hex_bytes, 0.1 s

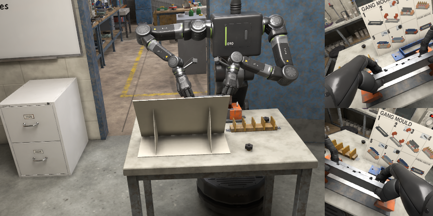R 121 642 1569, 34 94 -1, -2 0 -100, 9, tips 16 34 124, 23 58 126, 5 57 125, -10 43 56, -22 42 51. L 287 643 1565, -34 94 1, 2 -1 100, 9, tips 16 -35 124, 23 -59 126, 6 -59 125, -10 -43 56, -22 -42 51. Base. Camera 765, -3 40 92, 100 7 0

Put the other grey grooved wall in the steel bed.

7F782C817800800800FFF8008008008008008008008008008008008008008008007F17D3812800800800FFF800800800800800800800800800800800800800800800800800800
